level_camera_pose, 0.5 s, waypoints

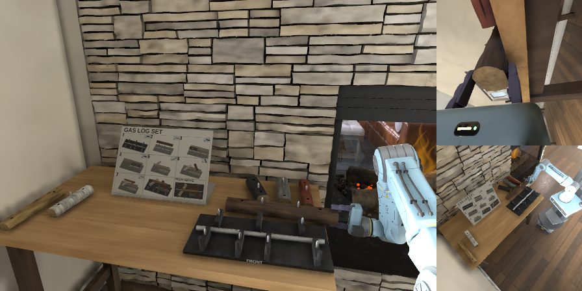R 399 618 900, -97 0 24, 0 100 0, 59. Base. Camera 615, -1 33 94, 100 2 0
R600655475403500524500600500059 B500500500

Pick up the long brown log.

R600654475403500524500600500037
